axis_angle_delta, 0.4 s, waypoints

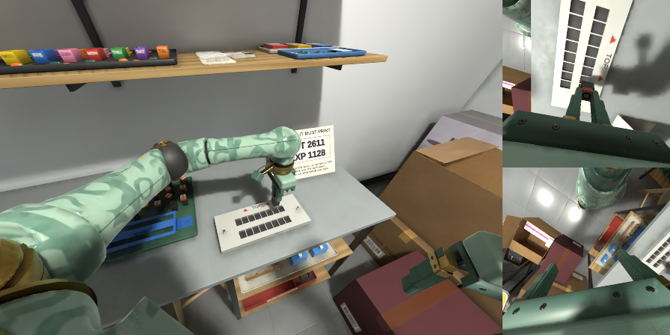R 329 -199 1057, -1 0 -100, 0 100 0, 110. L 533 121 904, 0 0 -100, 70 72 0, 17. Base. Head 26 40. Camera 158 37 1344, 69 33 -64, 43 -90 0

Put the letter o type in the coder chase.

right position: 0.0 0.0 0.0
left position: 0.0 -0.3 0.0; rotation: -0.16 -0.31 -0.94 0.5; gripper: 0.0
base: 0.0 0.0 0.0
head: -0.1 0.0
